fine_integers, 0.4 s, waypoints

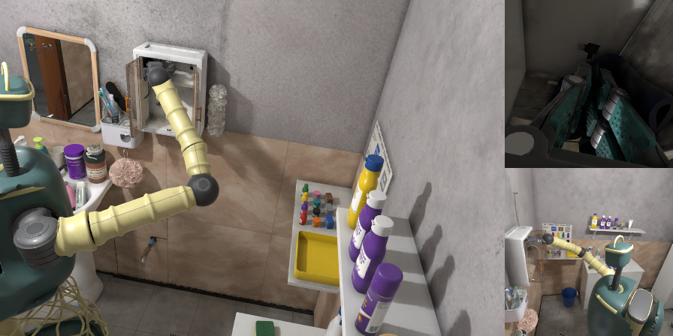R 668 316 1481, 29 94 -16, -5 -15 -99, 8. Base. Camera 14 -1268 2110, 52 65 -55, 82 -57 11
66760,31581,148067,-17188,2599,-2106,776,0,0,0

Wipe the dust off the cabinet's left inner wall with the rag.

65634,30658,148067,-17284,1703,-1409,416,5,6,0
